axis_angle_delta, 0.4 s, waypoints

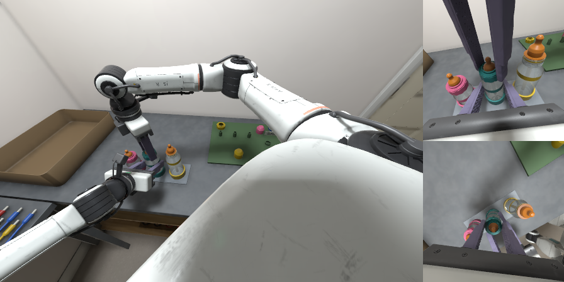R 519 -147 129, 1 -1 -100, -100 6 -1, 48. L 519 -146 64, 49 -66 -57, -81 -59 -1, 52. Base. Head -47 45. Camera 125 -59 527, 48 -51 -71, -73 -68 0

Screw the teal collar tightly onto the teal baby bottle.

right position: 0.1 0.0 -0.1; rotation: 0.01 -0.02 -1.00 49.9; gripper: 4.3
left position: 0.0 0.0 0.0; rotation: 0.06 0.92 0.39 0.2; gripper: 4.7
base: 0.0 0.0 0.0
head: 0.1 0.0
